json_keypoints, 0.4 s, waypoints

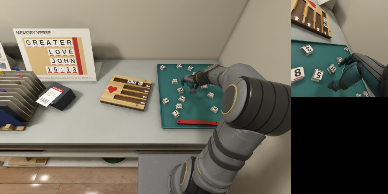R 494 -63 81, 4 -10 -99, 88 47 -1, 33, tips 13 8 105, 13 71 106, 5 36 62. Base. Head 0 53. Camera 14 158 633, 61 0 -79, 0 -100 0
{"arm": {"points": [489.6, -50.7, 200.0, 470.6, -75.1, 81.0, 517.9, -50.1, 80.4], "thumb": [13.0, 7.6, 104.7], "index": [13.1, 71.0, 105.9], "middle": [5.2, 36.4, 62.3]}, "base": [0.0, 0.0, 0.000], "head": [-0.001, 0.919]}

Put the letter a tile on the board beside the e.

{"arm": {"points": [436.0, -217.6, 200.3, 408.2, -220.0, 80.6, 461.7, -222.8, 80.2], "thumb": [13.1, 7.7, 104.8], "index": [13.1, 71.2, 105.9], "middle": [5.3, 36.5, 61.6]}}
